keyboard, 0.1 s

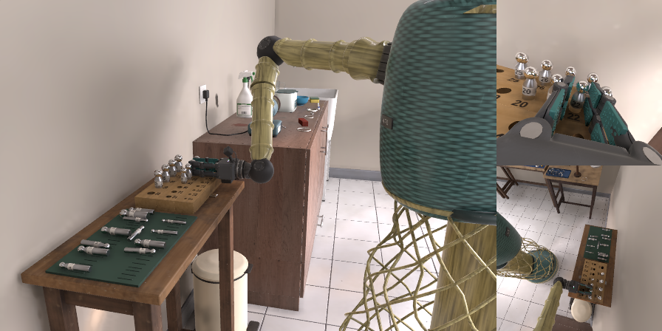R -181 440 1339, -97 2 24, 24 0 97, 28. Camera 510, 0 31 95, 100 0 0

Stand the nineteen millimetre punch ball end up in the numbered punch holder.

> d6 r4 s1 z8
